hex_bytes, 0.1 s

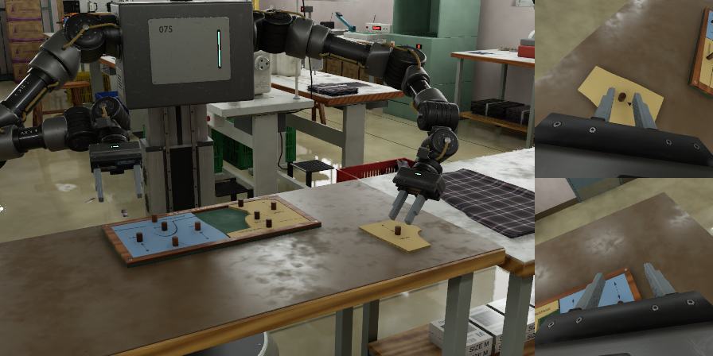R -321 422 1233, 21 65 -73, -96 0 -28, 70. L 308 516 1323, -52 66 -54, -72 0 69, 32. Camera 563, 0 30 95, 100 1 0

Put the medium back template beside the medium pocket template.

8007FF8008008008005E17D880284F800800800B58
